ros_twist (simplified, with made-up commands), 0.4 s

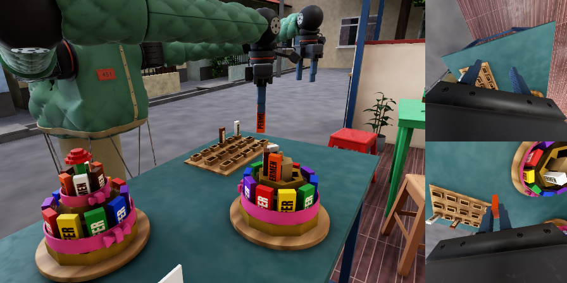R 744 44 227, 0 1 -100, 50 -87 -1, 13. L 749 424 267, 0 0 -100, 85 -53 0, 62. Base. Camera 1057 -616 391, -56 76 -34, 81 58 -4

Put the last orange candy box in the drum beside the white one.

right_twist: {linear: {x: 0.170, y: -0.151, z: 0.045}, angular: {x: -0.01, y: 0.01, z: -0.60}}
right_gripper: {position: 0.008}
left_twist: {linear: {x: 0.000, y: 0.000, z: 0.000}, angular: {x: 0.00, y: 0.00, z: 0.00}}
left_gripper: {position: 0.062}
cmd_vel: {linear: {x: 0.000, y: 0.000}, angular: {z: 0.000}}
